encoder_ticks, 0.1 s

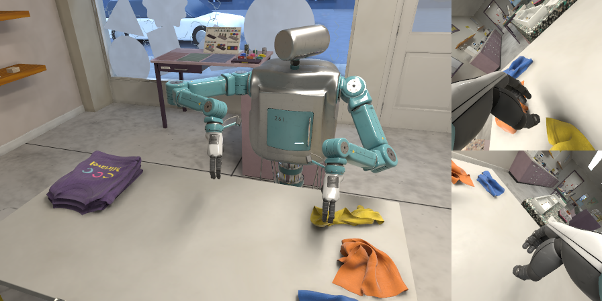R joints 102 50 -90 110 64 -68 54, 550 -184 1002, 0 0 -100, 98 21 0, 41, tips 15 19 124, 21 75 125, 4 75 126. L joints 45 28 -35 110 20 -94 45, 550 196 898, 1 -1 -100, -99 -11 -1, 37, tips 15 -21 125, 21 -73 125, 4 -73 126. Torso joints 278. Base. Camera 1457 180 1618, -82 -30 -48, -32 95 -4
3204,2613,1026,3305,2772,1277,2662,41,15,19,124,21,75,125,4,75,126,2565,2372,1647,3296,2274,977,2559,37,15,-21,125,21,-73,125,4,-73,126,278,0,0,2048

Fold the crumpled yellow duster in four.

3205,2612,1026,3305,2772,1277,2663,41,15,19,124,21,75,125,4,75,126,2540,2368,1633,3310,2242,972,2587,38,15,-20,125,21,-73,125,4,-73,125,278,0,0,2048
